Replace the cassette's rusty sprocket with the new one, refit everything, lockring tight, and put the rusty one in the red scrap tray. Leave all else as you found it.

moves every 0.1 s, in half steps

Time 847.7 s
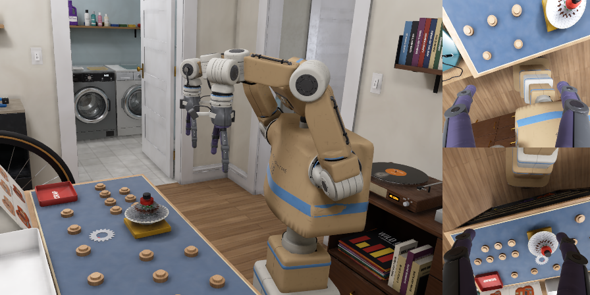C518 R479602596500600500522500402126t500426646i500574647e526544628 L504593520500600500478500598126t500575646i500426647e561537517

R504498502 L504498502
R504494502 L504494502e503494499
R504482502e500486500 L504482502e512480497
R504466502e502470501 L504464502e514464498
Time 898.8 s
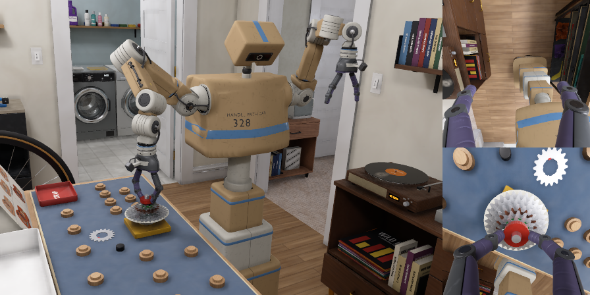C518 R448641555500600500412500547034t500474646i500525647e428536595 L614567624500600500414500450126t500575646i500426647e599512679

R500496504500416500500
R500496504498442499500
R500498504498474499500
hold
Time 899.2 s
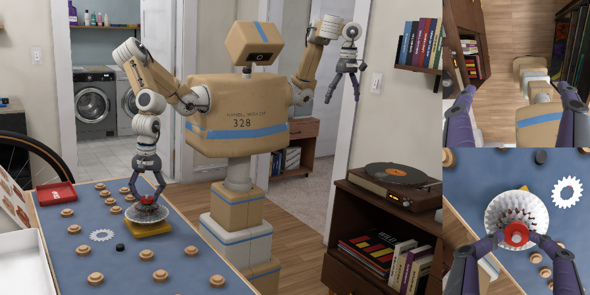C518 R448641555500600500400500506034t500475646i500525647e429534596 L614567624500600500414500450126t500575646i500426647e599512679

hold
hold
R500486504
R500476504
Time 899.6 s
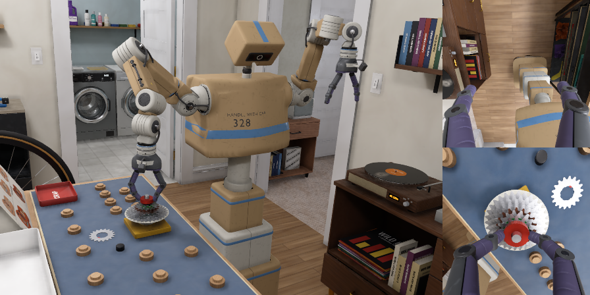C518 R448640555500600500400500506034t500474646i500525647e429534596 L614567624500600500414500450126t500575646i500426647e599512679

R500468504
R500468504500502500500
R501466503500512500500
R505468498500524500500e500496504
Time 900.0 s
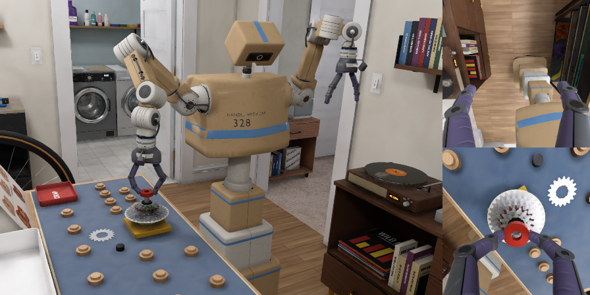C518 R448634556500600500400500509034t500474646i500525647e429531599 L614567624500600500414500450126t500575646i500426647e599512679

R520476476500546500500e507510481
R534488456502566501500e522520457
R539500450502574501500e533520452
R537504453500576500500
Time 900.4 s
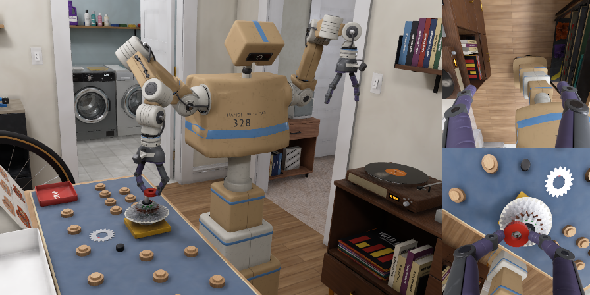C518 R453632548500600501413500549034t500474646i500525647e433534593 L614567624500600500414500450126t500575646i500426647e599512679

R534506461498576499500
R529508465498578499500
R529514467498578499500
R527520466498578499500
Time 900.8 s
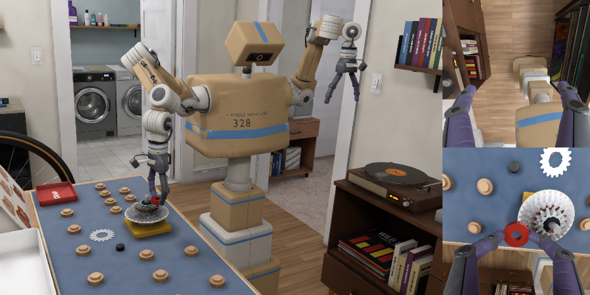C518 R460635539500600500451500587034t500474646i500525647e439538585 L614567624500600500414500450126t500575646i500426647e599512679

R525524470500576500500
R522528473500576500500
R520532476497576501500
R516536479497574501500
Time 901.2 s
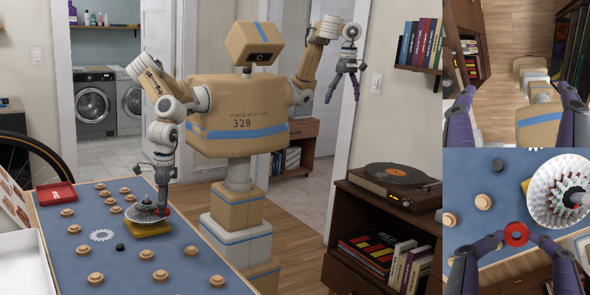C518 R464641533500600500504500600034t500474646i500525647e443544579 L614567624500600500414500450126t500575646i500426647e599512679

R515546483498560499500
R514558484498542499500
R511568490498522499500
R506570496
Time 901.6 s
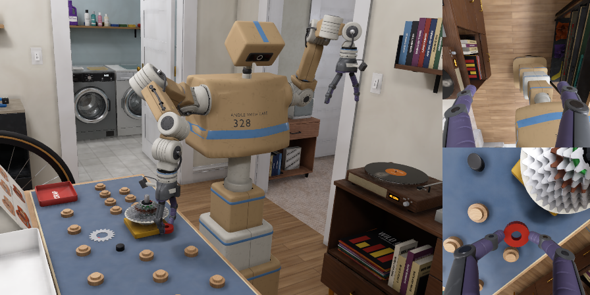C518 R467654529500600500535500594034t500474646i500525647e447553573 L614567624500600500414500450126t500575646i500426647e599512679

R502554501
R501536503
R501522503
R501514503
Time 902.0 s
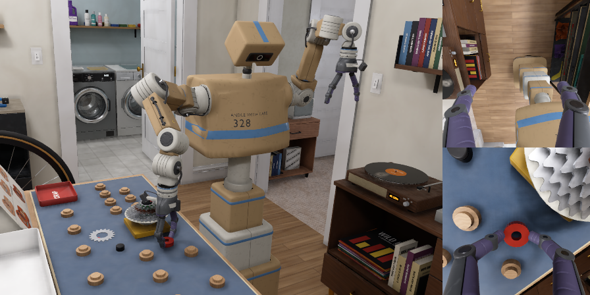C518 R467663528500600500536500593034t500474646i500525647e449559571 L614567624500600500414500450126t500575646i500426647e599512679

R500508504
hold
hold
R501496503t500508498i500487497
R501494503t500503499i500496499
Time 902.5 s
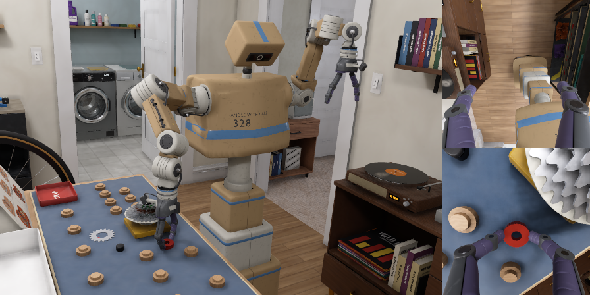C518 R467665529500600500536500593034t500474646i500525647e449559570 L614567624500600500414500450126t500575646i500426647e598512679

Rt500499500i500501500
R501490503t500497500i500503500
R501476503t500495500i500505500
R500458504t500491500i500508500
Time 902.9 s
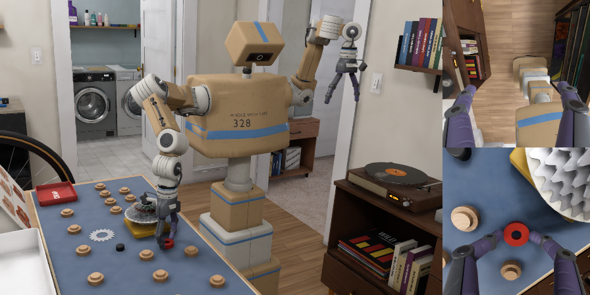C518 R467664528500600500536500593039t500472646i500528647e448558571 L614567624500600500414500450126t500575646i500426647e598512679

R497432505t500493500
R496410509502504501500t500496500i500504500
R490410517502522501500
R486422525500544500500
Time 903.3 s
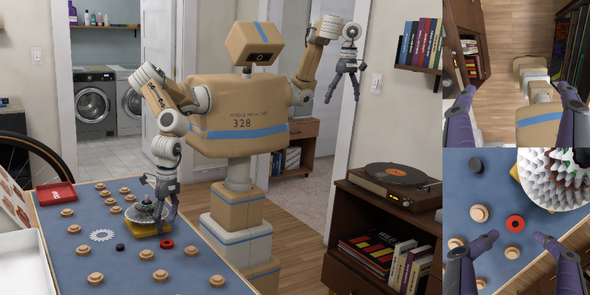C518 R467649529500600500538500593053t500465646i500534647e445549575 L614567624500600500414500450126t500575646i500426647e598512679

R479434532500564500500
R474444537502572501500
R473452540502578501500
R471460544502578501500
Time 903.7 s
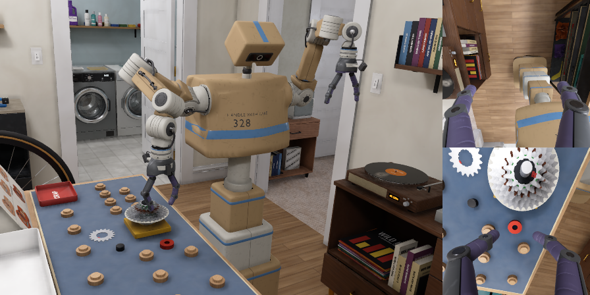C518 R461636536500600499579500561053t500465646i500534647e436545582 L614567624500600500414500450126t500575646i500426647e598512679

R468468551502578501500e455492534
R464478554502576501500e458488538
R461488557500578500500e458490542
R462496558500576500500e461494541
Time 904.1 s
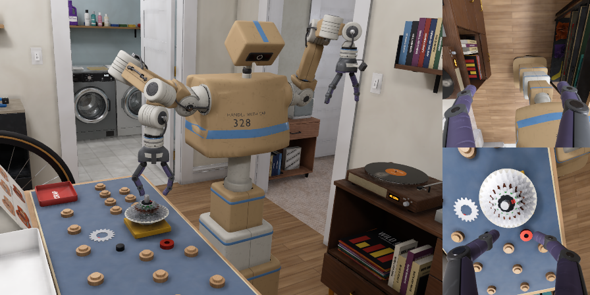C518 R454631547500600499600500510053t500465646i500534647e425544591 L614567624500600500414500450126t500575646i500426647e599512679

R467500553502566501500e470492537
R474500541502550501500e478494527
R485498524502528501500
hold
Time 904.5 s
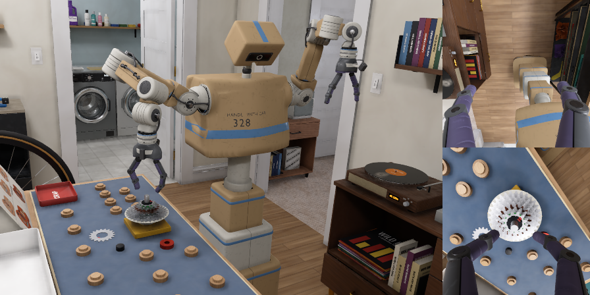C518 R448632555500600499596500473053t500465646i500534647e419543598 L614567624500600500414500450126t500575646i500426647e599512679

hold
hold
R501514503
R501532503
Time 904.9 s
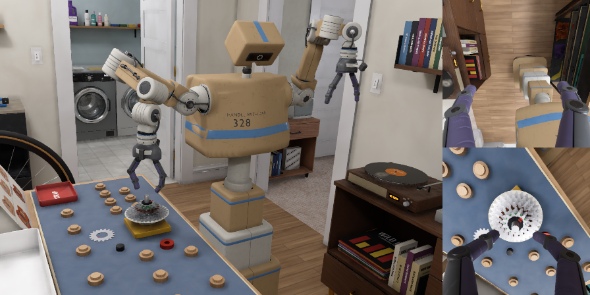C518 R448633555500600500596500473053t500465646i500534647e419544597 L614567624500600500414500450126t500575646i500426647e599512679

R501540503
R501536503
R500528504
R500520504
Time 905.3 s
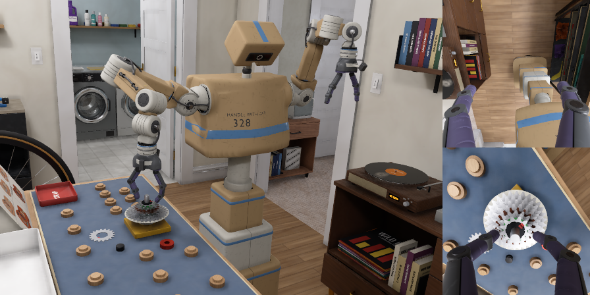C518 R448641555500600500596500473053t500465646i500534647e419548594 L614567624500600500414500450126t500575646i500426647e599512679

R500510504
hold
hold
R501496503
Rt500506500i500494500
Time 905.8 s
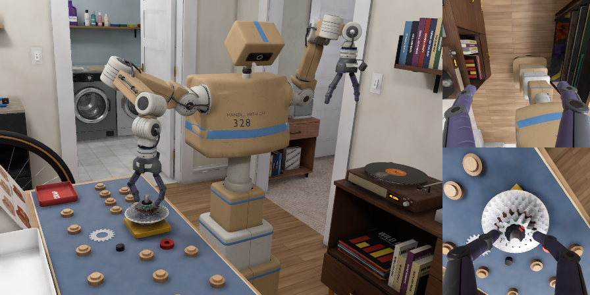C518 R448643555500600500596500473053t500465646i500534647e419549594 L614567624500600500414500450126t500575646i500426647e599512679

Rt500512500i500488500
Rt500512500i500488500
Rt500501500i500495500
Rt500504499i500492498
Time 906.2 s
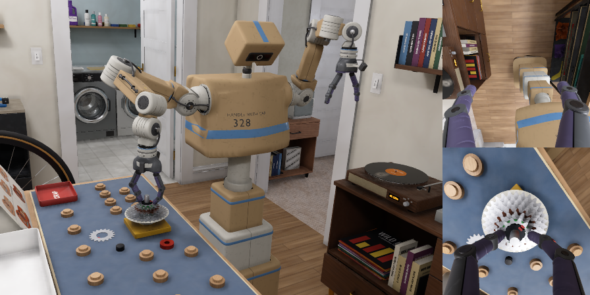C518 R448642555500600500596500473036t500473646i500526647e419549594 L614567624500600500414500450126t500575646i500426647e599512679

Rt500506498i500490497
R498498504
R498488504
R500474504
R501452503
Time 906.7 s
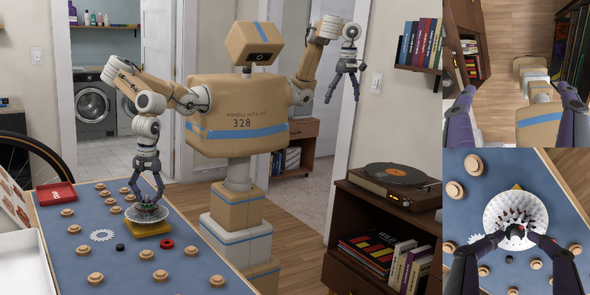C518 R448641555500600500596500473035t500474646i500525647e419548595 L614567624500600500414500450126t500575646i500426647e599512679

R497438507
R471446533e486470544
R445466561e467474571
R430492575e458488582
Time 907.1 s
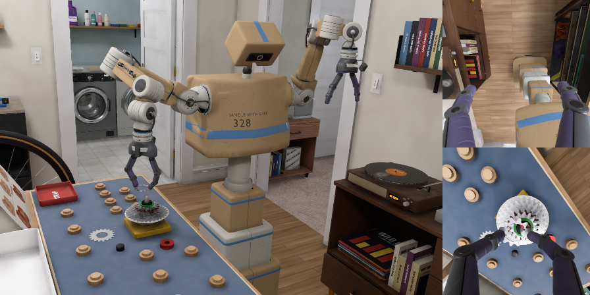C518 R443631560500600500596500473035t500474646i500525647e415542605 L614567624500600500414500450126t500575646i500426647e599512679

R425512580e460498581
R426528578e467502577
R428540579e475502572
R432546576
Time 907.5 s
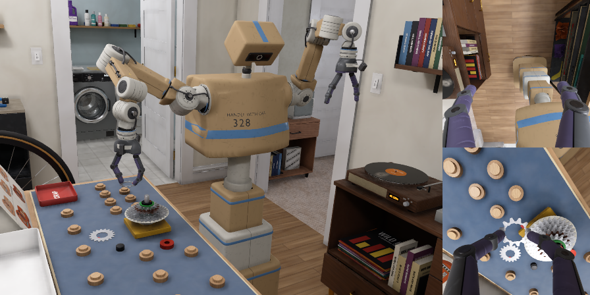C518 R427637576501600499596499473035t500474646i500525647e408542622 L614567624500600500414500450126t500575646i500426647e599512679

R432548575
R432550575
R435552569
R447558557
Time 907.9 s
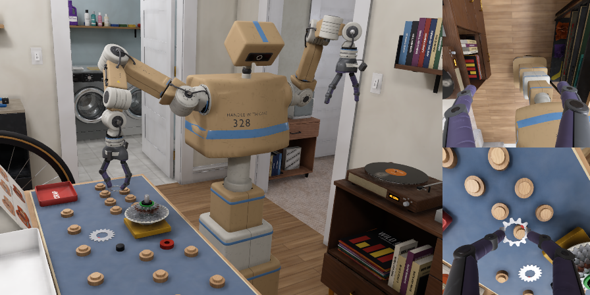C518 R413648591500600500596499473035t500474646i500525647e405543634 L614567625500600500414500450126t500575646i500426647e598512679

R459562545
R477552527
R492536512
R500524504
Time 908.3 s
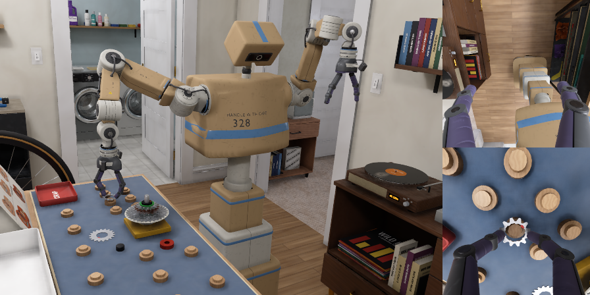C518 R408659596500600500596500473035t500474646i500525647e403548634 L614567624500600500414500450126t500575646i500426647e598512679

R502518505
R500510504
hold
hold
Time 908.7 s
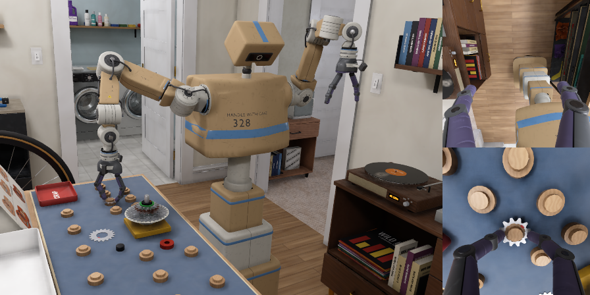C518 R408662597500600500596500473035t500474646i500525646e402550633 L614567625500600500414500450126t500575646i500426647e599512679

hold
R500498500t500505499i500493498
Rt500498500i500501500
R501496503t500490500i500510500
R501492503t500488500i500513500
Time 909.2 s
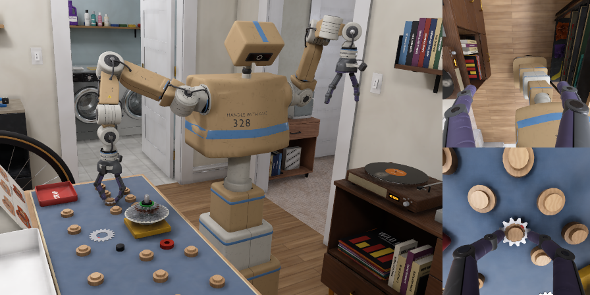C518 R408662597500600500596500473038t500472646i500526646e402550633 L614567624500600500414500450126t500575646i500426647e598512679

R502480501t500488500i500513500
R505464498t500494500i500507500
R516442490t500498500
R529428476
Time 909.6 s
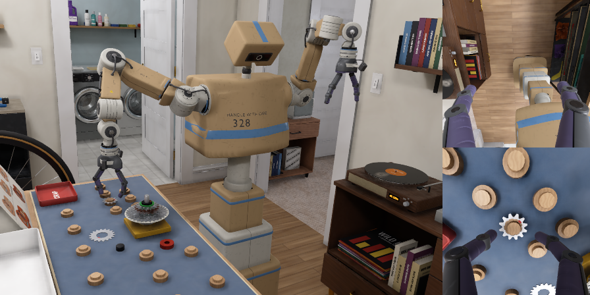C518 R409655595500600500596500473061t500461646i500538646e404546635 L614567624500600500414500450126t500575646i500426647e599512679

R543430458t500501500
R556438445
R563446439
R567448436
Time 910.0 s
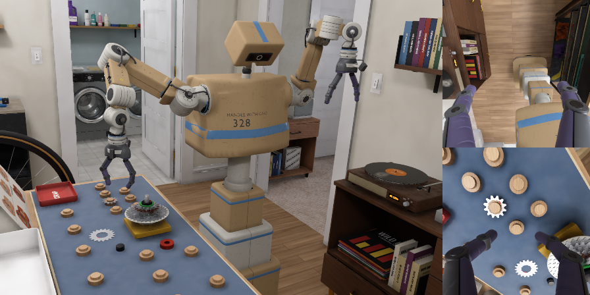C518 R418643586499600500596501473060t500461646i500538647e407542629 L614567624500600500414500450126t500575646i500426647e598512679

R566452438
R564454437
R569460433
R569470433e529502423
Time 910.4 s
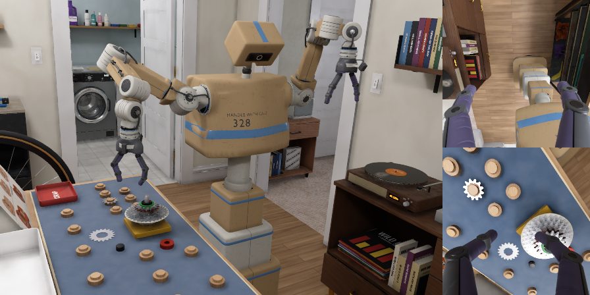C518 R433633571499600500596501473060t500461646i500538647e410542615 L614567624500600500414500450126t500575646i500426647e599512679

R570484433e542492423
R567492436e550490426
R555498448
R539498463
